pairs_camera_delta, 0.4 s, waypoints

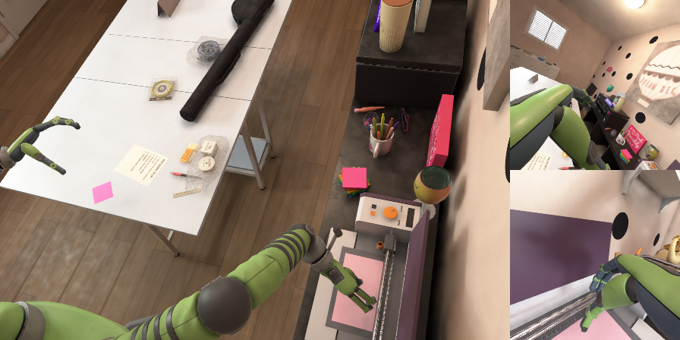R 308 339 1133, 65 46 61, 28 60 -75, 51, tips 15 8 146, 23 73 144, 6 74 143. L -527 -61 1133, 97 19 16, -14 95 -27, 118, tips 15 27 141, 23 -110 144, 6 -110 144. Camera 1326, -17 -52 -84

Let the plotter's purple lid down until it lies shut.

R: position x=+25 y=-45 z=-106 rotation rx=-13.8 ry=-12.5 rz=-13.8 grip=-1 thumb thumb_x=+0 thumb_y=+0 thumb_z=+0 index index_x=+0 index_y=-1 index_z=+0 middle middle_x=+0 middle_y=+0 middle_z=+0 | L: position x=+0 y=+0 z=+0 rotation rx=+0.0 ry=+0.0 rz=-0.1
